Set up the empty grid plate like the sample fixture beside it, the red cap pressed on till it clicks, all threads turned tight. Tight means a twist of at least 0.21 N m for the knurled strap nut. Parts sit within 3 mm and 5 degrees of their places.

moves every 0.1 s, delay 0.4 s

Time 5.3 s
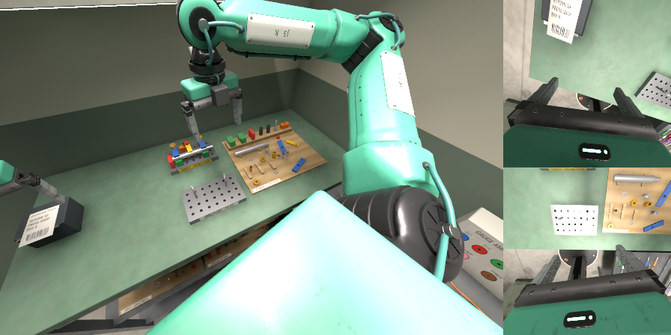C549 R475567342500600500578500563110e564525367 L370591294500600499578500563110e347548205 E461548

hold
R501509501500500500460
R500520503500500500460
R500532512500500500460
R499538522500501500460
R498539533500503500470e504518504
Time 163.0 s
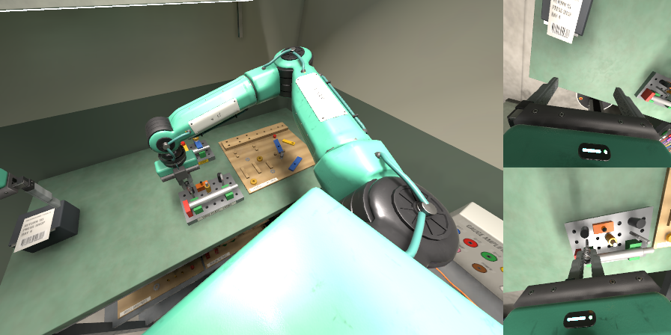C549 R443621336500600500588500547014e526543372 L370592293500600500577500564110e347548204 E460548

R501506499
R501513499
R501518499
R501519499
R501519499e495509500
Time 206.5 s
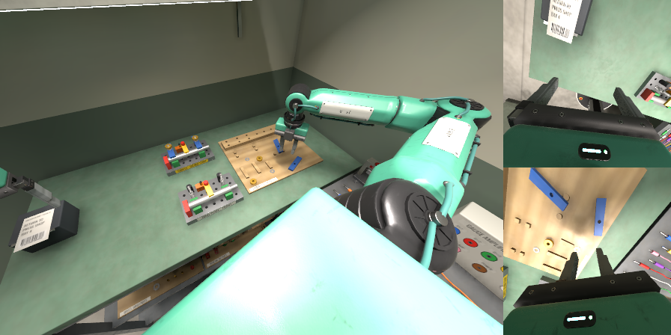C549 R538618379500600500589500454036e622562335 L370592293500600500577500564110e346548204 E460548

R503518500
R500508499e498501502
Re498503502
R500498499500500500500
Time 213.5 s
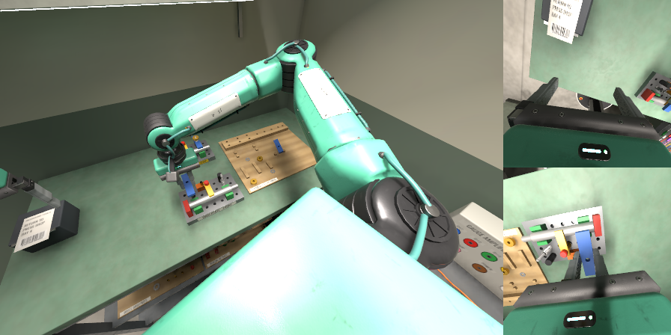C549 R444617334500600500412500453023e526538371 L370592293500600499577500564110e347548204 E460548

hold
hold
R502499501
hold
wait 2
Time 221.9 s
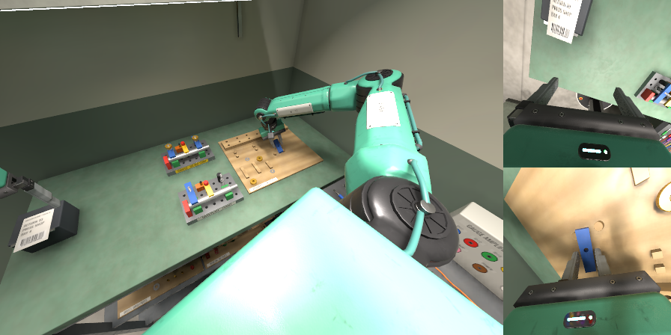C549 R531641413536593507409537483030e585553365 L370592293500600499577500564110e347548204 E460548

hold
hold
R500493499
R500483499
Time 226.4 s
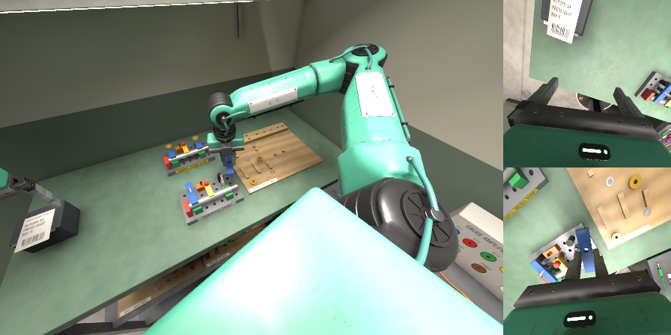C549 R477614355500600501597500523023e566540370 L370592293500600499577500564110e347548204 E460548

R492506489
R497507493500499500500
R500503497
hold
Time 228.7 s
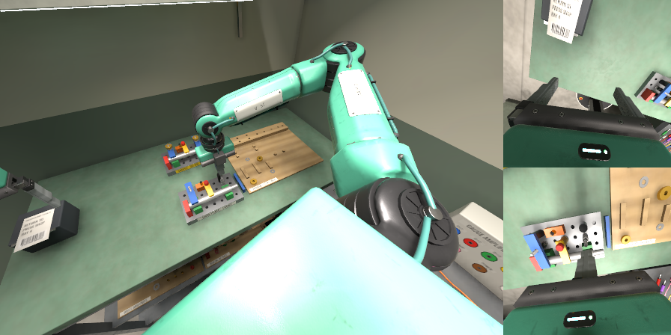C549 R471617348503600501588497548000e557539372 L370592293500600500577500564110e347548204 E460548

R506505500489521504540
R506506500488522504528
R506506501488522504500
R507507502488522504500e522511495
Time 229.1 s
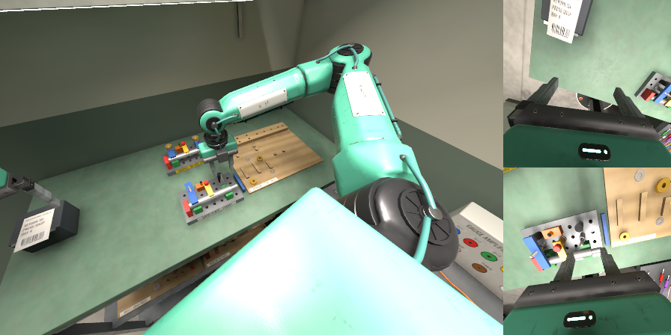C549 R473616349500600494593502536070e563542372 L370592293500600500577500564110e347548204 E460548

R507508502488522504500e523510494
R508509502488522504500e524511493
R508509503488522504500
R507508503489522504500
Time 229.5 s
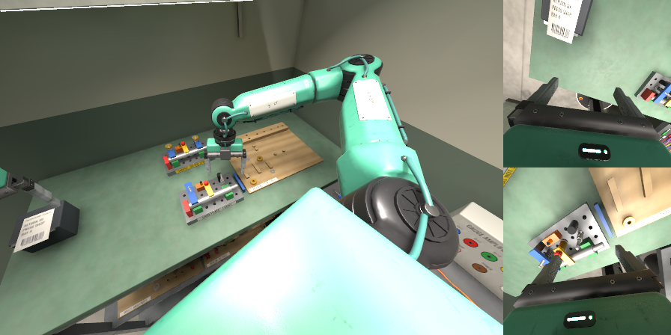C549 R475619349490597478599511504107e573548370 L370592293500600500577500564110e347548204 E460548

R507508503489521504500
R507508504488521504500
R507508504488522504500
R506508504488522504500
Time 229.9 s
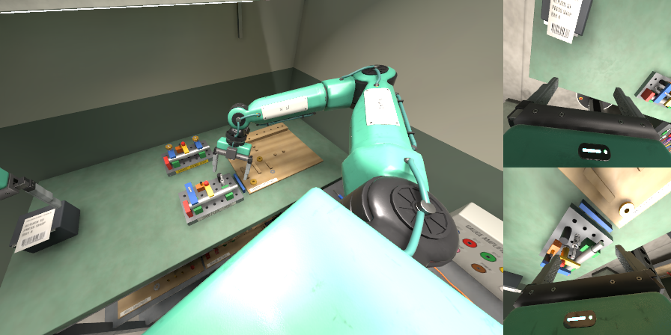C549 R478624351476591467594514470107e584553366 L370592293500600499577500564110e347548204 E460548

R505507503488522504500
R505507503489522504500
R504507503489521504500
R505508503490518504500
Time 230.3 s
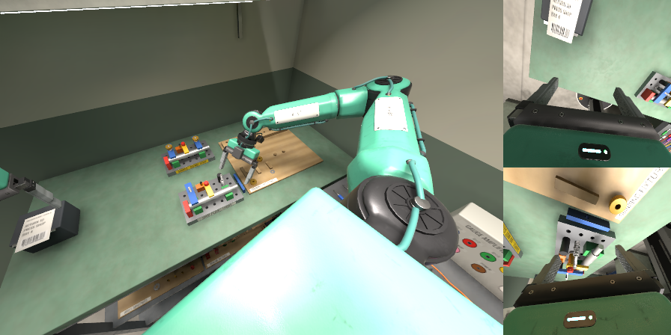C549 R481627353459583462579511440107e594557361 L370592293500600499577500564110e347548204 E460548

R506510504492514503500
R505512503496508501500
R504512501
R502507500
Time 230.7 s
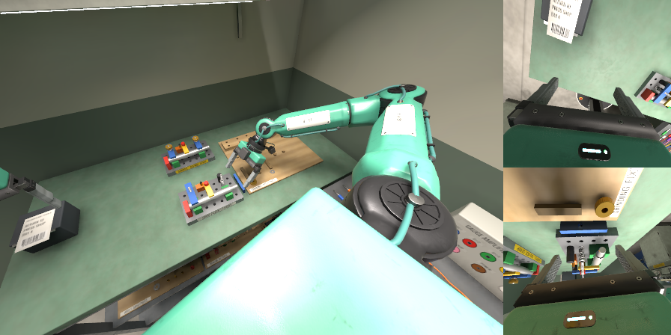C549 R482631355443574464556503417107e601560356 L370592293500600499577500564110e347548204 E460548

R501502499
hold
hold
hold
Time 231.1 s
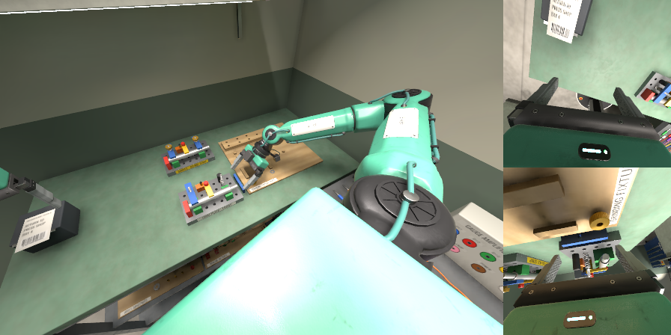C549 R484636356438571466547499412107e602561355 L370592293500600499577500564110e347548204 E460548

hold
R499498499
hold
hold
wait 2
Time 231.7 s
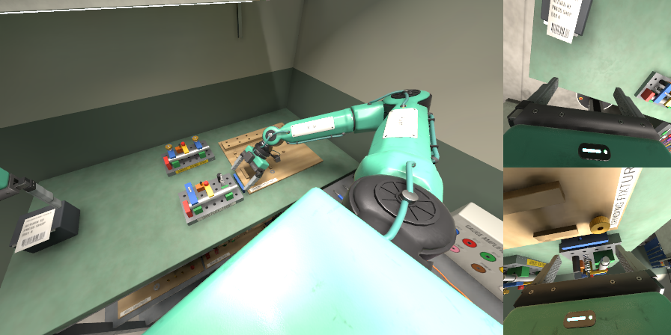C549 R484636356438571466548499412107e602561355 L370592293500600499577500564110e347548204 E460548

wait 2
R500505499500500501500e499507501 Le500505501
R501511500
R501515500
R500513500
R500512498
R500507498
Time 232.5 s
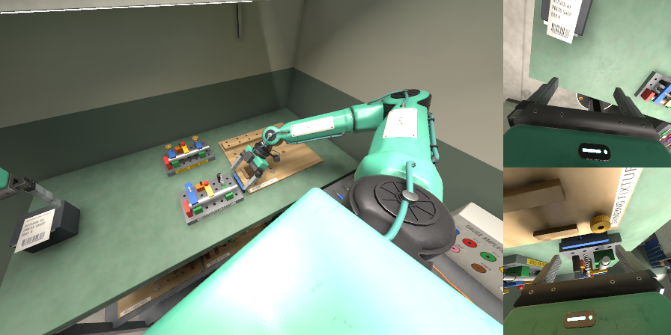C549 R484636356438570466548499412107e602562355 L370591293500600500577500564110e347548204 E460548

R500503499
hold
R500499499
hold
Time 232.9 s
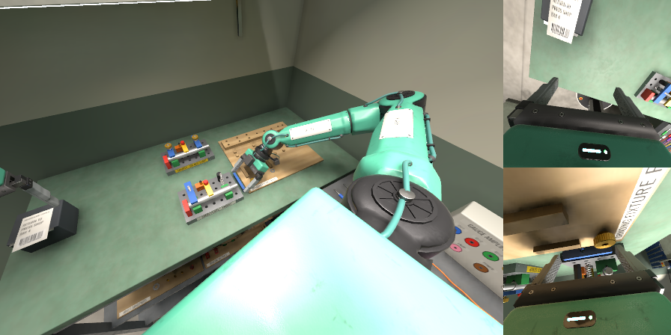C549 R484641356438570466548499412107e601563356 L370591293500600499577500564110e347548204 E460548

hold
R500499499500500500460
R500499499500500500460
R500499499500500500460
R501499499500500500490
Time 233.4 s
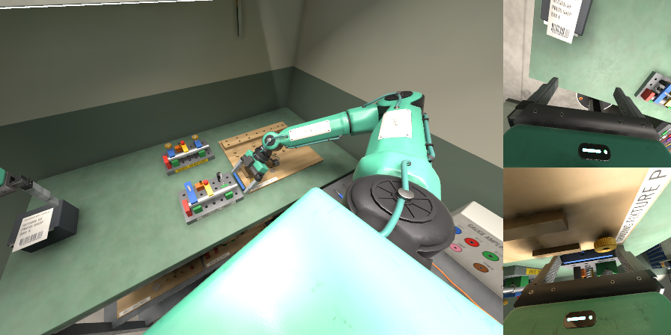C549 R484642356438570466548499412107e601563356 L370591293500600499577500564110e347548204 E460548

R501499499500500500490
R500499499500500500490
R500494499
R500486499
R500476499
R501468499
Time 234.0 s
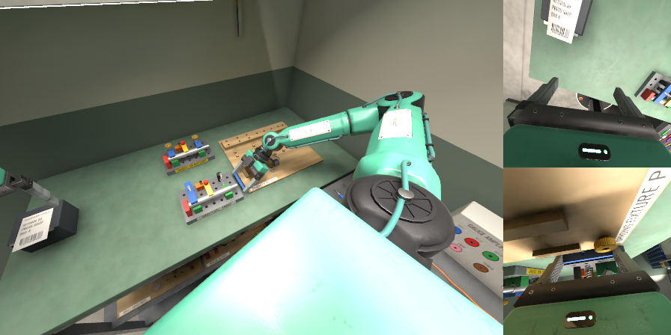C549 R484642356438570466548499412095e601563356 L370591293500600499577500564110e347548204 E460548

R503469501503499499500
R505476503507495497500
R506485504513492494500
R506491505517489491500
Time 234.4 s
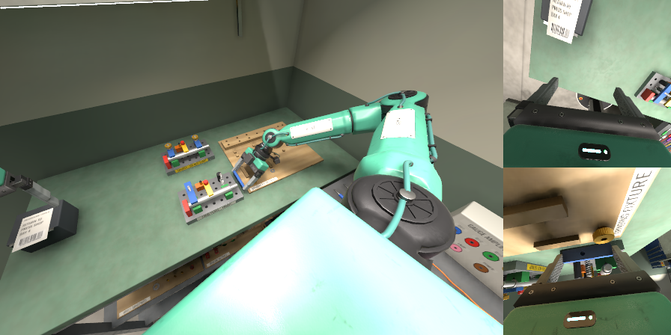C549 R484635356438570466548499412095e603561354 L370591293500600499577500564110e347548204 E460548

R506496504520488490500
R506498505521487490500
R506498505521487490500e487492509 Le500501501
R506498505520487489500
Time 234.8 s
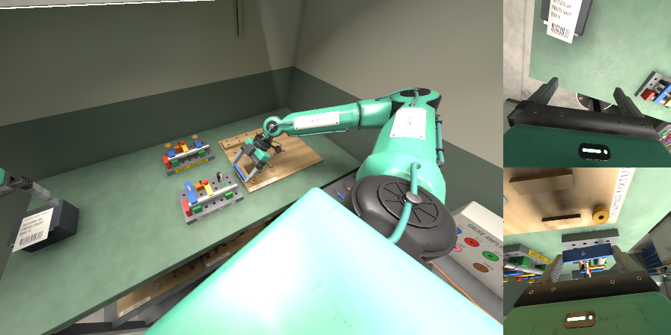C549 R486627358445578471555507417095e604559354 L370591293500600499577500564110e347548204 E460548

R506498506520487490500
R506498506520487490500
R507499507521487490500
R507499506521487489500
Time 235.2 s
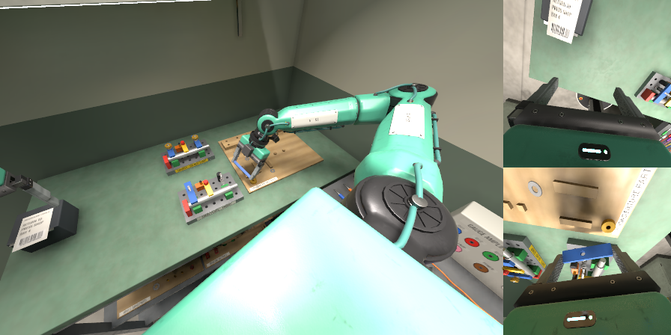C549 R489626360462592488571520433095e600556357 L370591293500600499577500564110e347548204 E460548

R506499506520487490500
R505499507520487490500
R506499507521487490500e484495508
R505499506521487490500
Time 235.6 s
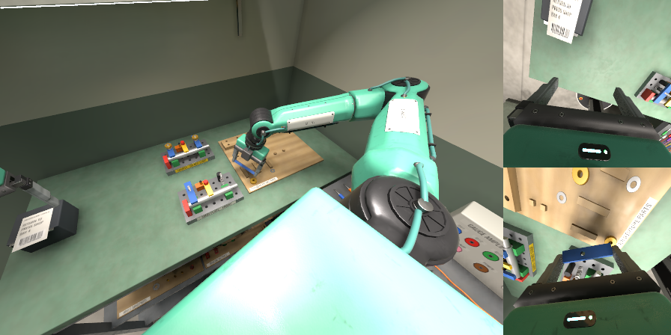C549 R492627364477597510586525455095e595555360 L370591293500600499577500564110e347548204 E460548

R505499506521487490500
R504500506520487489500
R504500505520487489500
R503500505521487490500
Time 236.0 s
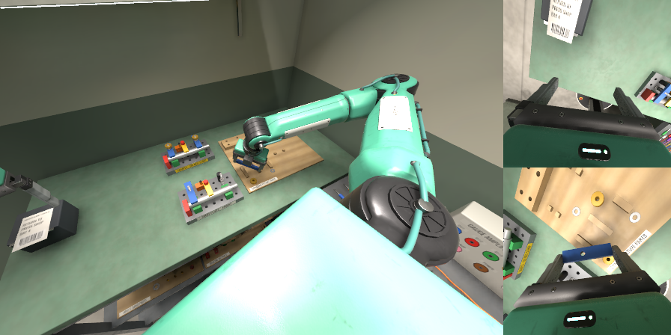C549 R494627367487593536595522480095e590553363 L370591293500600499577500564110e347548204 E460548

R503506505518489492500
R505515505512493494500
R505520504507496497500
R503519501
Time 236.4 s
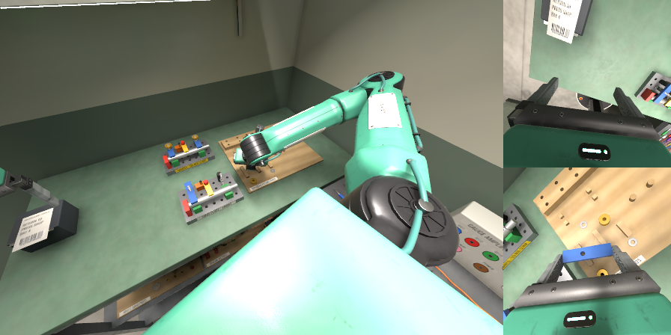C549 R496627370491580559600509503095e584555366 L370591293500600499577500564110e347548204 E460548

R501512499
R501504499
hold
hold
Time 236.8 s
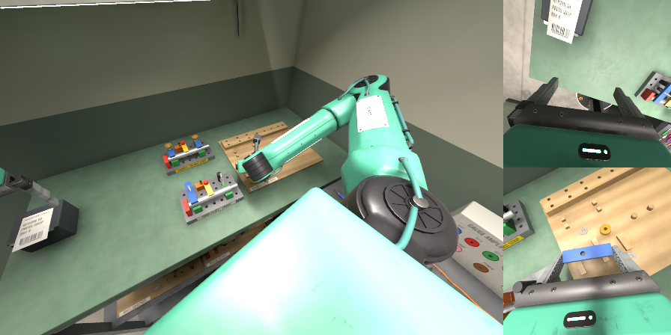C549 R497634372490570570599500514095e581559367 L370591293500600499577500564110e347548204 E460548

R500499499
hold
hold
hold
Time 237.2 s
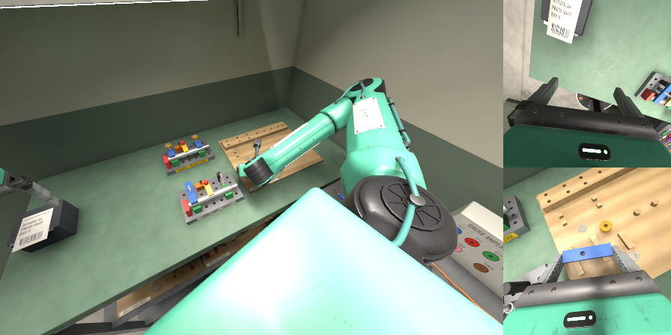C549 R497636372490571570599500514095e581559367 L370591293500600499577500564110e347548204 E460548

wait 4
R501503499e495498502
R501508499499500499500
R500508499
R500506499
hold
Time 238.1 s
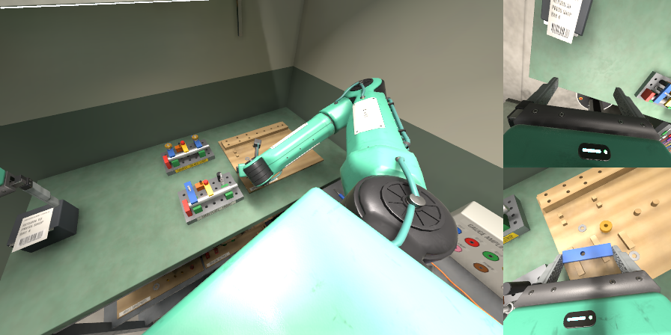C549 R497636372490571570599500514095e580559368 L370591293500600499577500564110e347548204 E460548

hold
hold
R500500499500500500500
R500500499500500500512
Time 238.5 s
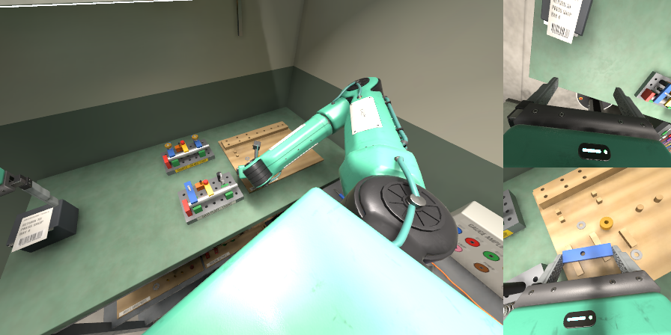C549 R497640372491571569599500514095e579559368 L370591293500600499577500564110e347548204 E460548

hold
hold
hold
R501497499
R501490499
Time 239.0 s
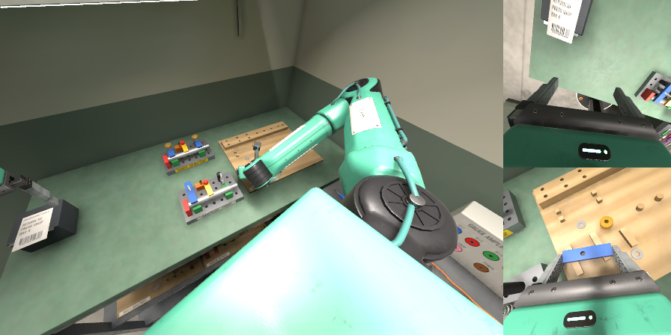C549 R497640372490571570599500513104e578560368 L370590293500600500577500564110e347548204 E460548

R501482499499501501500
R501480500497507502500
R502484501495513504500
R501490501492518506500
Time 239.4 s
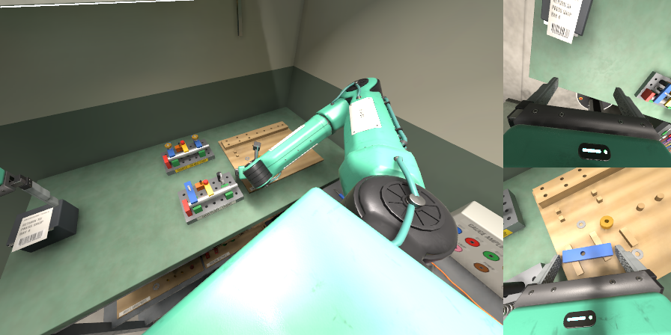C549 R497639372491571569599500514107e579559368 L370591293500600499577500564110e347548204 E460548

R502494500491521508500
R502496500490522508500
R502497499490522508500
R502497499490522508500e498498500
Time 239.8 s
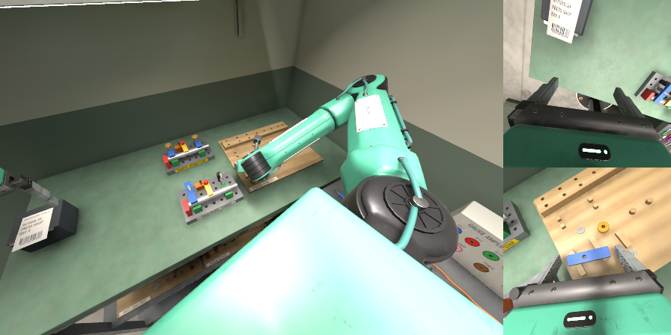C549 R498632373496575566600505501107e580557368 L370590293500600500577500564110e347548204 E460548

R501497499490522508500
R501496500490522507500
R501496499490522507500
R501498499490522508500
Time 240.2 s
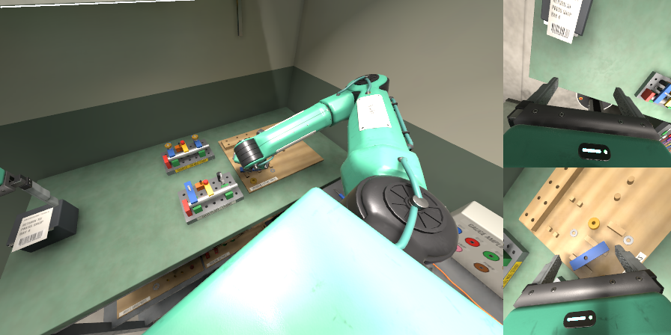C549 R498631373506584554594514468107e580556368 L370590293500600499577500564110e347548204 E460548

R500498499490522508500
R500497499490521508500e505499498
R500496499490521508500
R500497499490522508500
